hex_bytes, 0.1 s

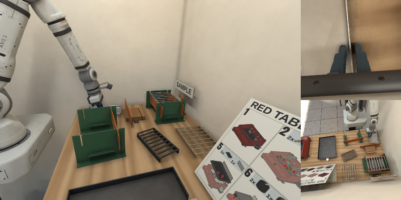R -253 385 725, 23 97 5, 18 0 -98, 15. Camera 1258, 2 37 93, 100 -4 0

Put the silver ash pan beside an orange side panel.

800800800800800800DBE
